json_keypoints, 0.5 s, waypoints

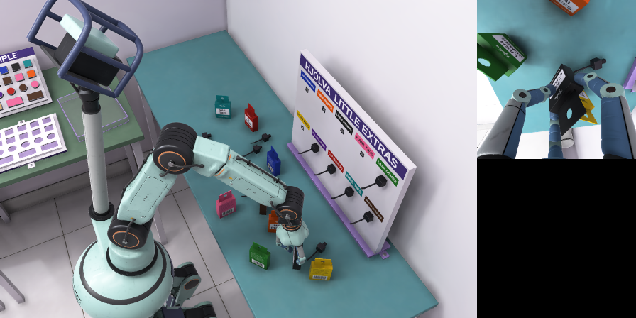R 398 -247 934, 10 -5 -99, 85 -52 11, 46, tips 0 -10 146, 38 18 148, -37 17 148. Base. Camera -35 -839 2231, 26 59 -76, 91 -42 -2
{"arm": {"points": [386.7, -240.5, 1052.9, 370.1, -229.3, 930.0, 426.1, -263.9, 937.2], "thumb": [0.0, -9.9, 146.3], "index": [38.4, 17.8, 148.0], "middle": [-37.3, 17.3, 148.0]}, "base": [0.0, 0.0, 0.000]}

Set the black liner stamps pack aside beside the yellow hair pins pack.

{"arm": {"points": [349.3, -285.6, 1020.5, 338.2, -278.5, 898.5, 382.6, -303.6, 903.8], "thumb": [0.0, -10.0, 146.3], "index": [22.6, 15.3, 145.6], "middle": [-21.6, 14.8, 145.0]}, "base": [0.3, 0.0, 0.000]}
